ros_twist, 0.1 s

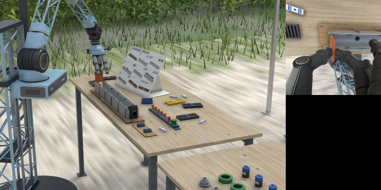R 284 565 150, 10 -9 -99, 51 -85 13, 0, tips 0 -13 175, 30 95 176, 0 10 177, -30 95 176. Base. Camera 1034 -2410 925, -14 94 -30, 99 15 0

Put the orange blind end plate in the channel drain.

twist: {linear: {x: 0.007, y: -0.003, z: -0.016}, angular: {x: -0.04, y: 0.03, z: 0.00}}
gripper: {position: 0.000}
thumb: {thumb_x: 0.000, thumb_y: 0.000, thumb_z: 0.000}
index: {index_x: 0.000, index_y: 0.000, index_z: 0.000}
middle: {middle_x: 0.000, middle_y: 0.000, middle_z: 0.000}
ring: {ring_x: 0.000, ring_y: 0.000, ring_z: 0.000}
cmd_vel: {linear: {x: 0.000, y: 0.000}, angular: {z: 0.00}}
